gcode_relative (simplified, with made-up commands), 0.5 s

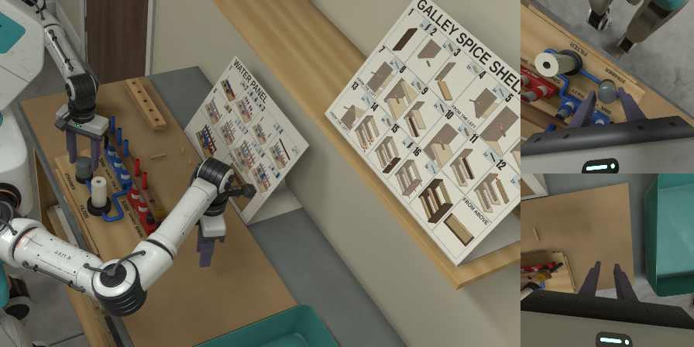R 456 -366 204, 0 -1 -100, -28 -96 1, 32. L 336 123 93, 0 0 -100, -69 73 0, 54. Base. Camera -77 -1211 1452, 44 57 -69, 87 -48 15

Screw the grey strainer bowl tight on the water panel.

T2 G91 G1 X0.0 Y0.2 Z-0.4 A0.1 B0.1 C55.5 S53.9
